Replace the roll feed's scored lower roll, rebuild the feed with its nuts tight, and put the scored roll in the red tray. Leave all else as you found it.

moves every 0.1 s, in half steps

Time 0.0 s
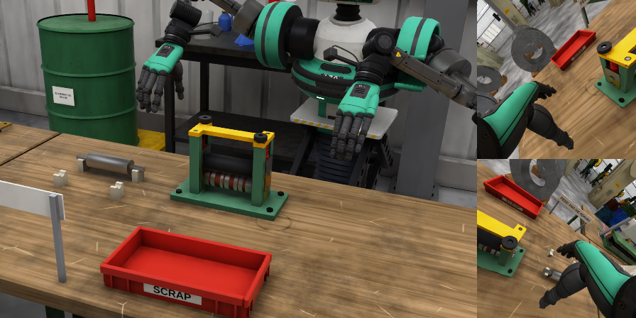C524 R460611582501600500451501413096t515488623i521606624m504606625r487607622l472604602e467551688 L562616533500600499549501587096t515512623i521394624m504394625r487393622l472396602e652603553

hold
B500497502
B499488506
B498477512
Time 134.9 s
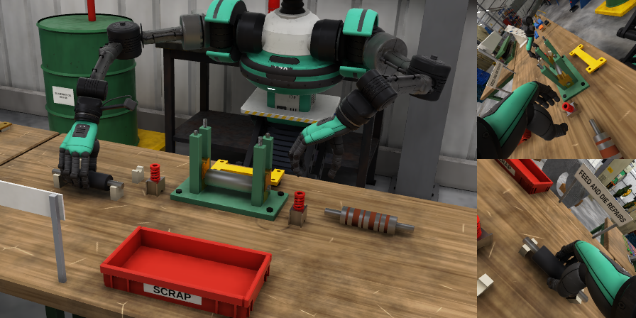C524 R415654558500600500487500401031t516525624i521572625m504569625r488567621l472567610e420592666 L546627525500600500594500466049t515485624i522422626m504421626r488422622l473419609e615590580

Ri500481495l501514500
Rl502513500
Rl501512500
Rl500507499
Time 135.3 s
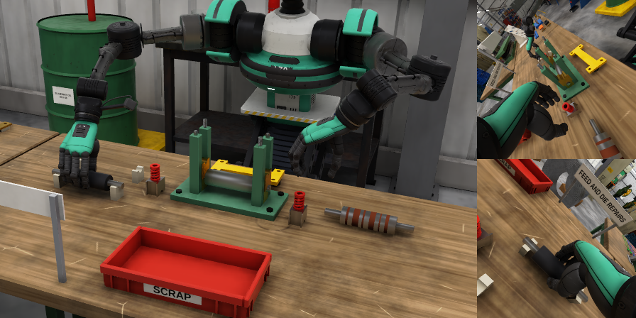C524 R415654558500600500487500401031t516525624i521572625m505569625r488567621l473581610e420592666 L546627525500600500594500466049t515485624i522422626m504421626r488422622l473419609e615590580

Rl499506500
Rl499505500
hold
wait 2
R503482501
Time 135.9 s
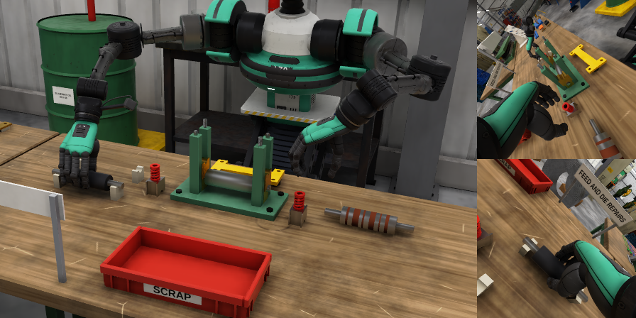C524 R415654558500600500487500401031t516525624i521573625m505569625r488567622l472587610e420592666 L546627525500600500594500466049t515485624i522422626m504421626r488422622l473419609e615590580

R503466501
R500438500
R501410502
R506388501
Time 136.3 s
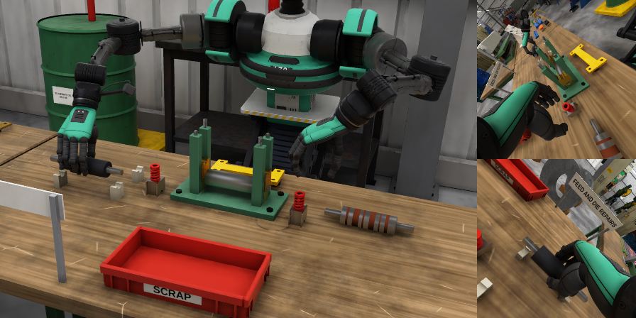C524 R415642558500600500487500401031t516525624i521573626m505570625r488567622l472587610e419590667 L546627524500600500594500466049t515485624i522422626m504421626r488422622l473419609e615590579

R513386501
R528390499e501464494
R546400497e503464491
R566408495499500498500e505466490
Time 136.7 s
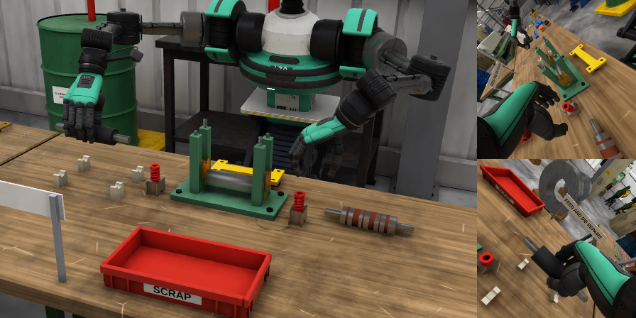C524 R422622558500600500487500401031t516525624i521573626m505570625r488567622l472587610e420583667 L546627524500600500594500466049t515485624i522422626m504421626r488422622l473419609e615590580

R579416497
R588422496
R589428495
R596444493
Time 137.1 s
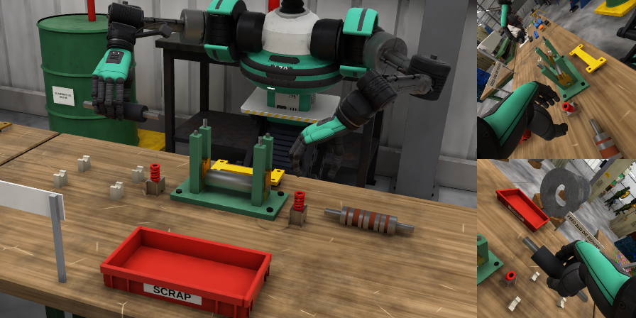C524 R440608556500600500487500401031t516525624i521573626m505570625r488567622l472587610e421578663 L546627524500600500594500466049t515485624i522422626m504421626r488422622l473419609e615590580

R601460494
R608476494e518480465
R608486494e522478460
R608492494e525480458
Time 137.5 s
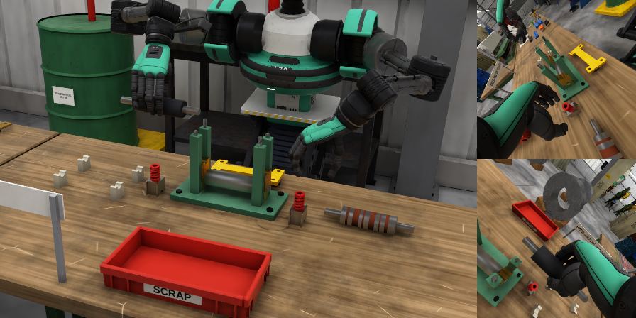C524 R463605555500600500487500401031t516525624i521573626m505570625r488567622l472587610e425574655 L546627524500600500594500466049t515485624i522422626m504421626r488422622l473419609e615590579

R608490494e529486453
R610490493e534484449
R608492494502500499500e539482449
R608490494e543484449
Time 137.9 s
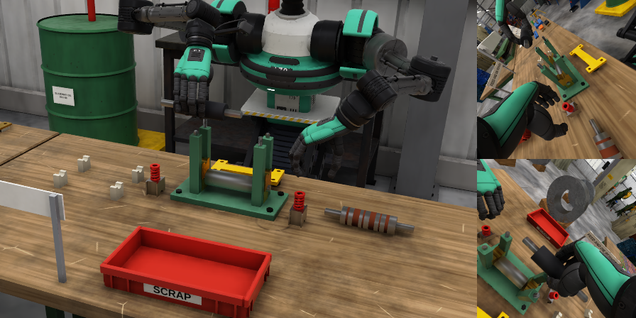C524 R486606554500600501487501401031t516525624i521573626m505570625r488567622l472587610e432571645 L546627524500600500594500466049t515485624i522422626m504421626r488422622l473419609e615591579

R604492495e547486448
R582510497e536494463
R552526500e521504477
R523534499e507516488
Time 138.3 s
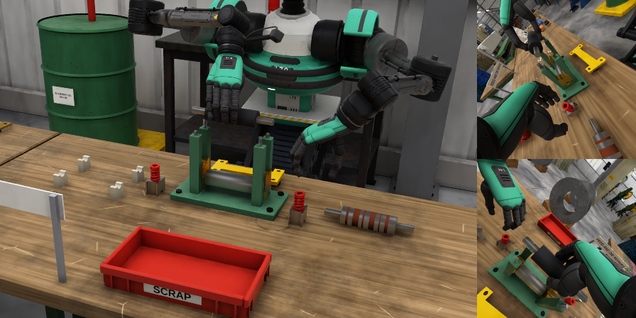C524 R501610553500600500487500401031t517525624i522573626m505570625r488567622l472587610e440570636 L547627524500600500594500466049t515485624i522422626m504421626r488422622l473419609e615590579

R506534501e500516496
R499516503e497504502
R500502504e498502501
Re500500500
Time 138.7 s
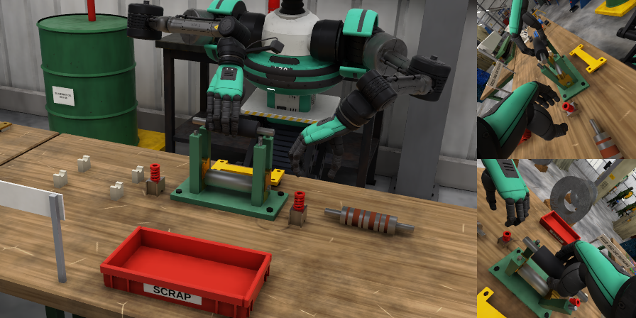C524 R501615553501600500487500401031t516525624i521573626m505570625r488567622l472587610e440573635 L546627524500600500594500466049t515485624i522422626m504421626r488422622l473419609e615590579

hold
hold
hold
hold
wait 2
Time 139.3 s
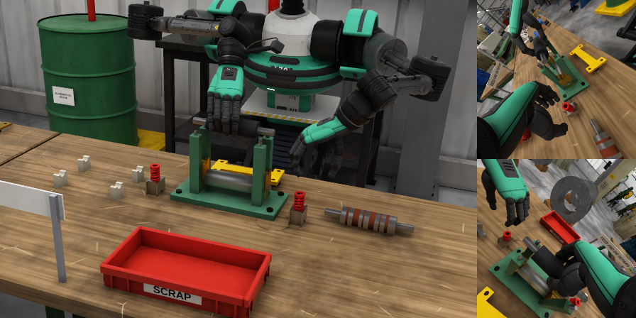C524 R501616553500600500487501401031t516525624i521573626m505570625r488567622l472587610e440573635 L546627524500600500594500466049t515485624i522422626m504421626r488422622l473419609e615590579

hold
R500490504
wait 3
R498514504
R496540505e494518502
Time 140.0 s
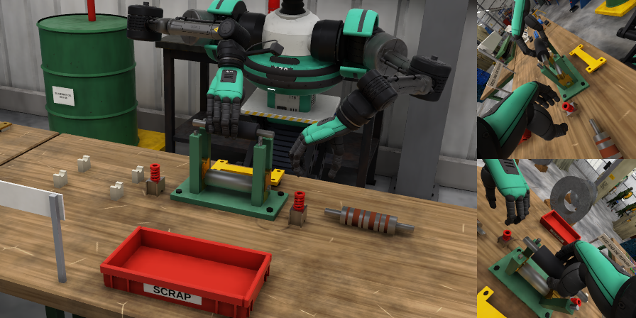C524 R501619553500600501487501401031t516525624i521573626m505570625r488567622l472587610e440574635 L546627524500600500594500466049t515485624i522422626m504421626r488422622l473419609e615590579

R496564505e492524503
R499568503e494526502
R499564503e497524499
R502552503e499522498
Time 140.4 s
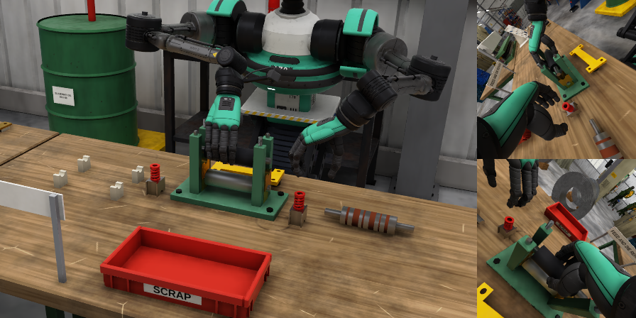C524 R501635553501600501487501401031t516525624i521573626m505570625r488567622l472587610e439580635 L546627524500600500594500466049t515485624i522422626m504421626r488422622l473419609e615590580

R502534503e501518497
R502522503e502514496
R501506502e500504500
Re500498500
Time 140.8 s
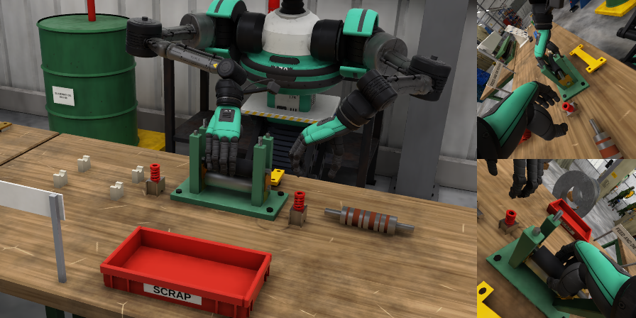C524 R501640553501600500487500401031t516525624i522573626m505570625r488567622l472587610e439583635 L546627524500600500594500466049t515485624i522422626m504421626r488422622l473419609e615590580

hold
hold
hold
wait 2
R499498503t501519495i500490498m500494498r500497499 L501496502t500502500i499498499m500498499r500497500l500498500
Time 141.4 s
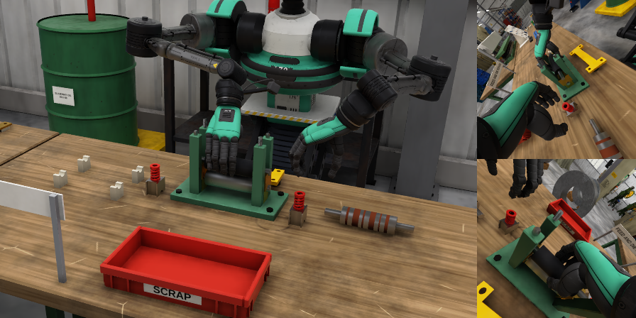C524 R501640553501600500487500401031t516525624i522573626m505570625r488567622l472587610e439583635 L546627524500600500594500466049t515485624i521422626m504421626r488422622l473419609e615590579

Rt499500500i500499500m500499500r500499500
R501496502t500499500i500501500m500501500r500501500l500501500 L501496502i500498500
R501492502t500499500i500502500m500502500r500502500 L495496503
R501472502t500500499i500502500m500502500r500503500l500503499 L473502510
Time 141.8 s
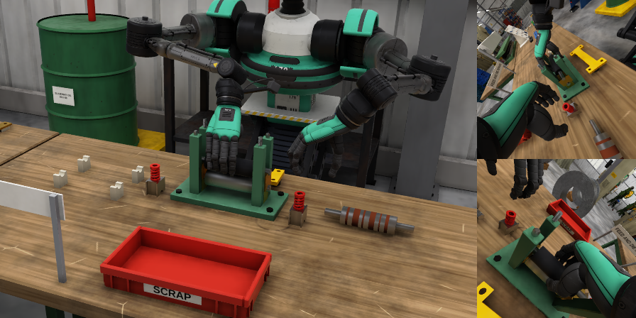C524 R501639553501600500487500401038t516521624i522576626m505572626r488569622l472588610e439583635 L545626525500600500594500466053t515487624i521419625m504420625r488419622l473417609e615590579

R499448503t500499500i500502500m500503500r500503500l500503499 L453510516
R499430503t499492500i500508500m500508500r500510500l500508497e500464504 L461530513
R499422503t499491500i500507499r500510500 L480544506
R502414499i499503499l500504498 L495534503
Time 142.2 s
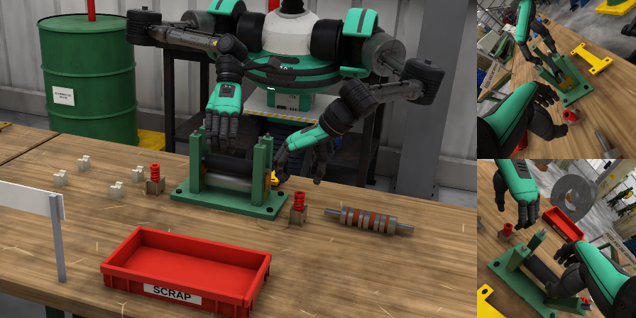C524 R501623554501600500487500401052t515514624i522582625m505580626r488579622l472595607e439576636 L539634527500600500594500466053t515487624i521419626m504420625r488419622l473417609e612593579

R503416501l501500500
R501414502i500498500m499500499l500498501 L500498500
R492420503500496500500l500497501e503464508
R466442506498476501500t500500501l500496502
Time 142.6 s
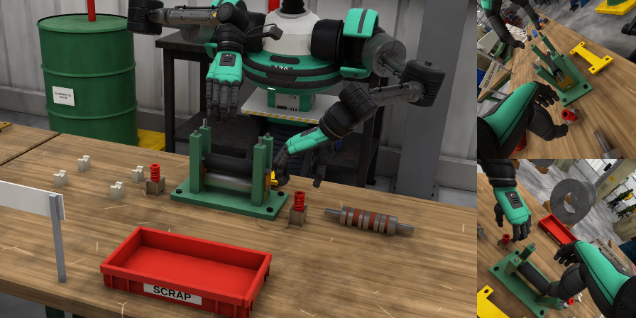C524 R500606554500600500490500400053t515513624i521580625m504580625r488580622l472593608e440570636 L539634527500600500594500466053t515487624i521419626m504420625r488419622l473417609e612594579

R437470510498456501500l500496501
R418490513500444500500l500496501
R408500512500438500500l500496501
R408502512500436500500l500496500
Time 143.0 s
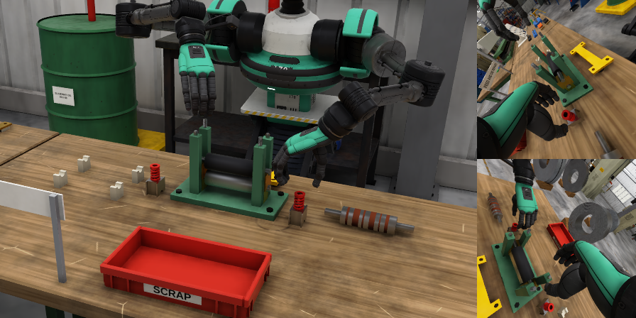C524 R482604556500600500532500405052t515513625i521580625m504580625r488580622l472588609e430574647 L538634527500600500594500466053t515487624i521419626m504420625r488419622l473417609e612594579

R410502513500436500500l500496500
R413504513498436501500l500496500
R415514512498436501500
R427546512498438501500e500526496
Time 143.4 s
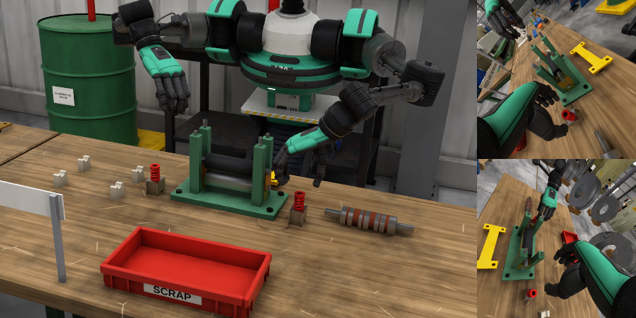C524 R464607558501600500571499430052t515513625i521580625m504580625r488580622l472583609e426581652 L539634527500600500594500466053t515487624i521419626m504420625r488419622l473417609e612594579

R444580510501442502500e505534492
R463606505499450503500e507542486
R478612502498458501500e510544482
R487594501501468502500e512536482
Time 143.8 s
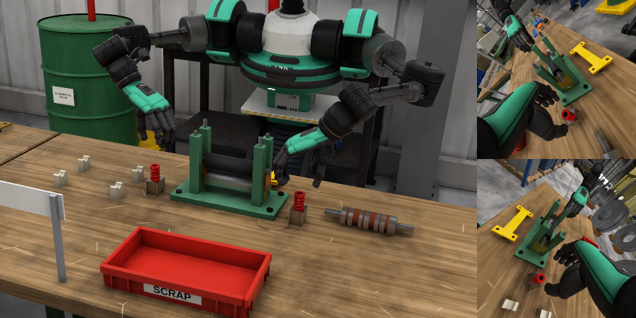C524 R457629559501600500591499459052t515513625i521580625m504580625r488580622l472583609e427590649 L539634527500600500594500466053t515487624i521419626m504420625r488419622l473417609e612594579

R491566501501480502500e510522486
R497534502498490501500e504512495
R499510503498496501500
hold
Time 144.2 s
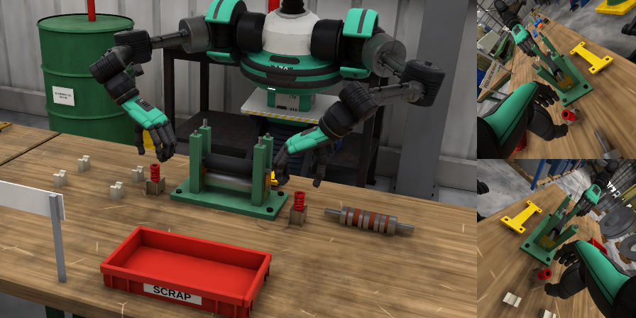C524 R456635559500600500594500465052t515513625i521580625m504580625r488580622l472583609e429593648 L539634527500600500594500466053t515487624i521419626m504420625r488419622l473417609e612594579

hold
hold
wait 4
R499500498
hold
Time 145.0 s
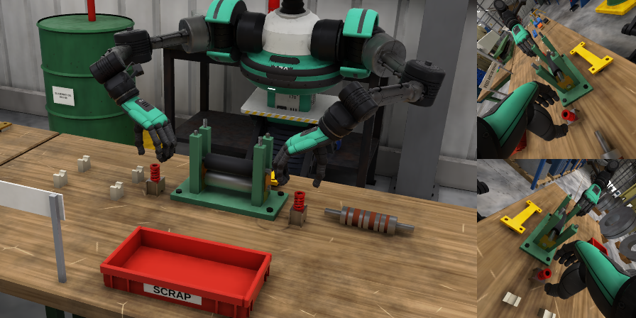C524 R456635559500600500594500465052t515513625i521580625m504580625r488580622l472583609e429593648 L539634527500600500594500466053t515487624i521419626m504420625r488419622l473417609e612594579

hold
hold
R499524503500496500500t500505499i500495500m500496500r500496500l500495500 L502524503502502499500t500495500i500505500m500505500r500505500l500504500
R499552503500494500500 L502550503
R498570501 L502568503i500502500m500501500
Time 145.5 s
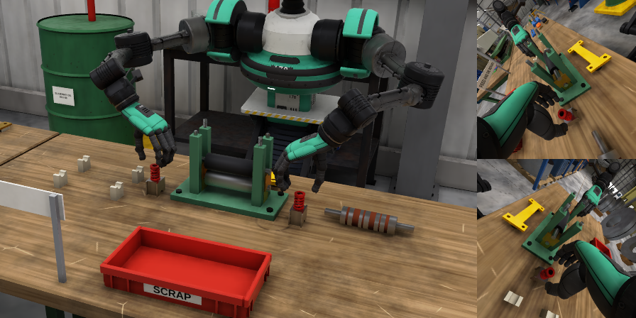C524 R456640560500600500595500467046t515516624i521577625m504577625r488578622l472579609e429595647 L539639527501600501594500465046t515484624i521423626m504423625r488422622l473420609e612596579

R500570500500498500500t500509499i499496500m500498500 L501570502t501485498i500507499m500503500
R501558502t500500501i499500500m500499500 L501558502t500497499i500503499m500501500
R501538502t500506500i500496500m500498500 L499536503t501489498i500507499m500505500
R500518500t500497500i500502500m500500501 L498516501t499507501i500497500m500499500
